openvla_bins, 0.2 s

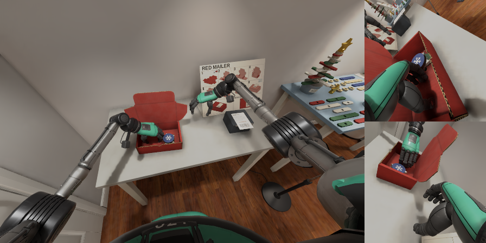R 97 -48 715, -13 70 71, -99 -16 -2, 66, tips 15 6 124, 21 87 125, 4 87 125, -13 88 122, -27 88 110. L -152 103 692, -3 58 81, -98 16 -15, 46, tips 15 -16 124, 21 -77 125, 4 -77 125, -13 -78 122, -28 -80 109. Base. Head -8 46. Camera 606, 1 -66 -75

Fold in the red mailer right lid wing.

108 131 132 128 129 118 175 128 128 128 128 128 128 128 128 128 128 128 128 128 128 128 128 134 134 128 128 128 124 128 128 128 128 128 128 128 128 128 128 128 128 128 128 128 128 128 128 128 128
